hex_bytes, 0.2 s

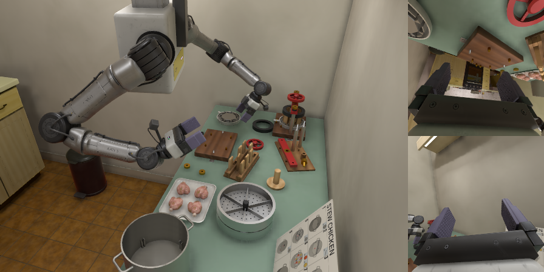R -22 500 812, 85 -49 19, 17 -9 -98, 94. L 203 787 1434, -56 82 -7, 13 0 -99, 94. Base. Camera 1757, 0 54 84, 100 0 0

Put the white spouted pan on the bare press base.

8008008008008008000008155CC8D87CB73C7C8000800800800
